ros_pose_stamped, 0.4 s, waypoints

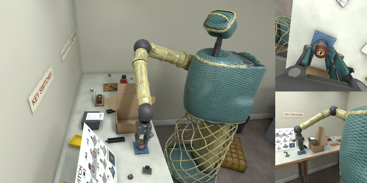R 602 308 67, 1 -11 -99, 100 7 0, 38. Base. Camera 807 1048 850, -19 -85 -50, -98 18 5
pose: {position: {x: 0.6023, y: 0.3081, z: 0.0671}, orientation: {x: 0.681, y: 0.731, z: -0.036, w: 0.040}}
gripper: {position: 0.0383}
base: {forward: 0.0000, left: 0.0000, turn_left: 0.000}

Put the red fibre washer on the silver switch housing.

pose: {position: {x: 0.6030, y: 0.3069, z: 0.0608}, orientation: {x: 0.681, y: 0.732, z: 0.001, w: 0.001}}
gripper: {position: 0.0337}
base: {forward: -0.0001, left: 0.0000, turn_left: 0.000}
